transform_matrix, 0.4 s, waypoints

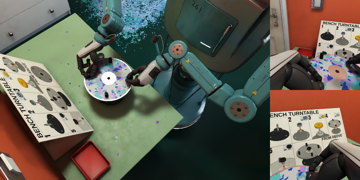R 504 -203 144, 44 52 -73, 77 -64 0, 2, tips 15 35 123, 16 58 125, 6 45 63. L 391 -83 144, 34 -63 -70, -88 -47 0, 1, tips 16 -35 124, 17 -58 125, 7 -45 63. Base. Camera 666 201 899, -31 -28 -91, -73 68 4
right matrix: 0.469 0.767 0.437 0.504 0.560 -0.641 0.525 -0.203 0.683 -0.002 -0.731 0.144; gripper: 0.002; thumb: 0.015 0.035 0.123; index: 0.016 0.058 0.125; middle: 0.006 0.045 0.063
left matrix: 0.323 -0.884 0.339 0.391 -0.617 -0.468 -0.632 -0.083 0.718 -0.005 -0.697 0.144; gripper: 0.001; thumb: 0.016 -0.035 0.124; index: 0.017 -0.058 0.125; middle: 0.007 -0.045 0.063
base: 0.000 0.000 0.000

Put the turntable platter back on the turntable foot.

right matrix: 0.470 0.769 0.434 0.504 0.562 -0.640 0.525 -0.204 0.681 -0.003 -0.732 0.141; gripper: 0.000; thumb: 0.016 0.049 0.118; index: 0.018 0.044 0.119
left matrix: 0.323 -0.884 0.338 0.391 -0.611 -0.467 -0.639 -0.082 0.723 0.000 -0.691 0.141; gripper: 0.000; thumb: 0.019 -0.052 0.118; index: 0.019 -0.042 0.119
base: 0.001 0.000 -0.001
